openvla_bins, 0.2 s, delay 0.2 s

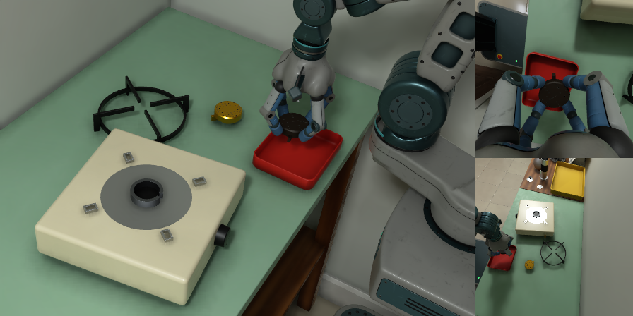R 106 -67 1297, -10 73 67, -49 -62 61, 51, tips 0 -35 156, 36 0 157, 0 36 157, -35 0 157. Camera 912, 10 -73 -67

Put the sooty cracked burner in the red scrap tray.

130 134 136 128 131 131 59 128 127 129 128 128 128 128 128 128 128 128 128
